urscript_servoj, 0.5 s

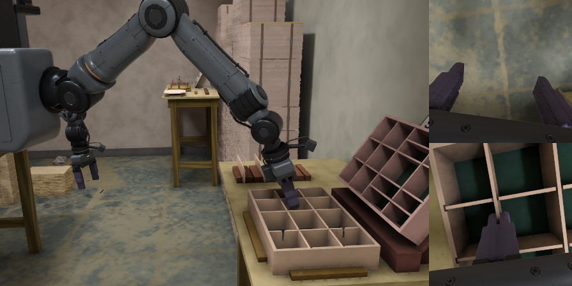R joints 14 131 -96 93 -2 18 -25, 38 -835 896, 11 -32 -94, -95 -31 0, 3. L joints 84 15 -108 103 -63 -10 -94, 390 -5 747, 1 -14 -99, -100 -1 -1, 94. Torso joints 325. Base. Camera -871 -855 1291, 94 23 -26, 24 -97 -1
servoj([0.2526, 2.2837, -1.6708, 1.6248, -0.0401, 0.3221, -0.4316]) # right
rq_move(248) # right
servoj([1.4610, 0.2620, -1.8879, 1.7914, -1.1079, -0.1783, -1.6395]) # left
rq_move(0) # left
set_torso([0.325])
set_base([0.000, 0.000, 0.0000])

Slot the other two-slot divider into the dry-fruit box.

servoj([0.2513, 2.2826, -1.6691, 1.6230, -0.0415, 0.3228, -0.4311]) # right
rq_move(212) # right
servoj([1.4619, 0.2624, -1.8874, 1.7922, -1.1084, -0.1778, -1.6392]) # left
set_base([0.000, 0.000, 0.0001])
